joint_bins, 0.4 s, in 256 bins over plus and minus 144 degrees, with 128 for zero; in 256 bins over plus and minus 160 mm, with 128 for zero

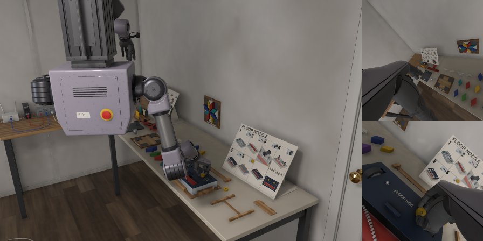R joints -13 12 92 -23 -59 66, 373 -428 66, 1 -1 -100, 61 -79 2, 19, tips 14 32 123, 22 64 125, 5 66 124, -11 40 61, -27 38 55. L joints 81 -21 66 164 111 -171, 643 -31 668, 0 0 -100, -100 0 0, 96, tips 15 12 123, 26 -105 124, 5 -106 125, -16 -106 122, -40 -102 103. Torso joints 785. Base. Camera -1198 -352 967, 94 2 -35, 1 -100 -2

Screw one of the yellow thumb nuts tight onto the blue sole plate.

133 125 123 122 116 144 0 128 128 128 128 128 128 128 127 128 128 129 126 128 129 127 128 128 128 128 128 128 255 128 128 128 128 128 128 128 128 128 128 128 128 128 128 128 128 128 128 128
